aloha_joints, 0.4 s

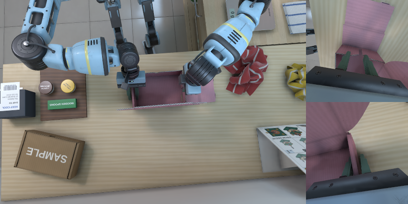R joints 129 23 -101 110 -121 85 -81, 557 -77 26, 59 -10 -80, -14 -99 2, 20. L joints 138 30 -103 85 -70 86 -45, 557 144 76, -3 -8 -100, 99 -14 -2, 40. Torso joints 365. Base. Camera 695 -33 860, -12 4 -99, 21 98 2
[2.411, 0.516, -1.792, 1.483, -1.217, 1.496, -0.786, 0.36, 2.258, 0.398, -1.767, 1.921, -2.114, 1.492, -1.422, 0.18, 0.365, 0.000, 0.000, 0.000]

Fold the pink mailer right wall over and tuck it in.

[2.392, 0.515, -1.806, 1.486, -1.236, 1.474, -0.786, 0.36, 2.232, 0.364, -1.812, 1.897, -2.172, 1.504, -1.381, 0.13, 0.363, 0.000, 0.000, 0.001]
